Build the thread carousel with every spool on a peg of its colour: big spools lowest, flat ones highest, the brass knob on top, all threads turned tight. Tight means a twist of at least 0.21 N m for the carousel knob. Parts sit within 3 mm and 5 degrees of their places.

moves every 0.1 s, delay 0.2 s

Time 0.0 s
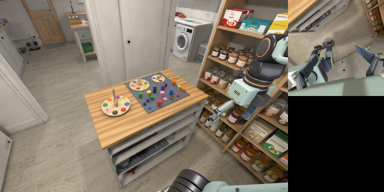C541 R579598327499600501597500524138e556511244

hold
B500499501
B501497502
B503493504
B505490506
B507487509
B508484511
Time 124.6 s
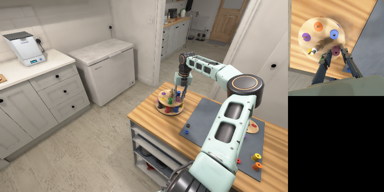C541 R557644414500600500600500493041e579565330

R500489500
R503482498
R509478494
R518482487
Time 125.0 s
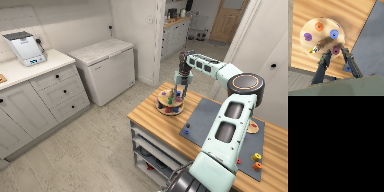C541 R558640414500600500600500493041e579563329

R528492479501500501500
R536501474
R540507472
R540510471500500500500
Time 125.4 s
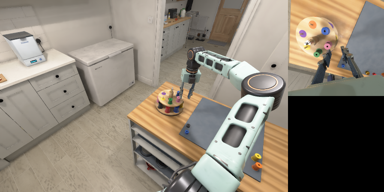C541 R569636406500600501600500493041e587559319

R540510470501500500500e525502466
R541510469e523503465
R541510470501500500500e519503467
R540511471e517504467
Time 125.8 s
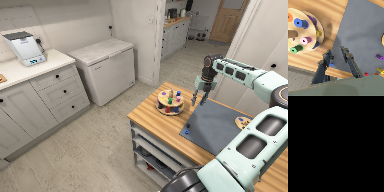C541 R587640393500600503600500493041e597559304

R540510471501500500500
R541510471502500500500
R541510470
R540510471501500499500
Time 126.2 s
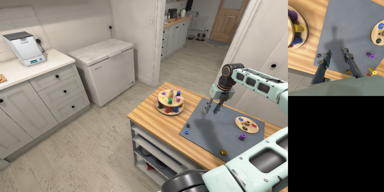C541 R605645380500600505600501493041e605561289

R540511471
R541511470501500500500
R540510471e505504475
R540509471501500500500e502499479
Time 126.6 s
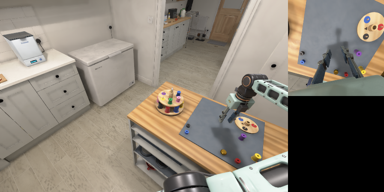C541 R623649367500600507600500493041e608564276

R538509472
R533507476
R522506483500500499500
R512503491
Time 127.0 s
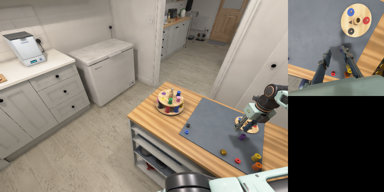C541 R640653355500600508600501493041e610566268

hold
R501500500
hold
hold
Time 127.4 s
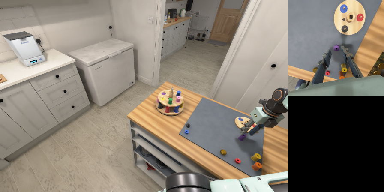C541 R643654352501600509600500493041e610566267

R501504501
R501509501
R501517501e501503504
R501522501e500501506
R500518501e500501505
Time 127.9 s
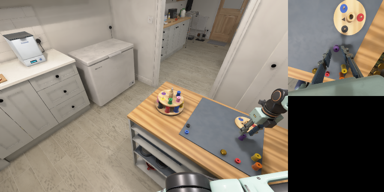C541 R643657353501600508600500493041e610567268

R500512500500500500480
R500507499
R500504499
R500501500
